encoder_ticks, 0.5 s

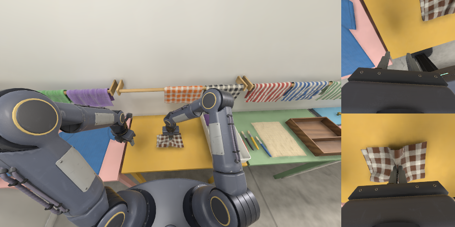R joints -13 63 9 92 -44 40 54, 472 -26 50, 0 0 -100, 0 -100 0, 3. L joints -31 23 -36 121 -10 40 -19, 374 224 197, 0 -1 -100, -42 -91 1, 45. Torso joints 593. Base. Head -3 49. Camera 51 -4 804, 66 -3 -75, -5 -100 0
1905,2763,2146,3097,1551,2506,2666,3,1691,2308,1635,3422,1933,2503,1826,45,593,0,0,2048,2014,2602

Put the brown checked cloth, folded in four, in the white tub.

1899,2734,2155,3101,1565,2535,2657,5,1691,2308,1635,3422,1933,2503,1826,45,593,0,0,2048,2012,2602
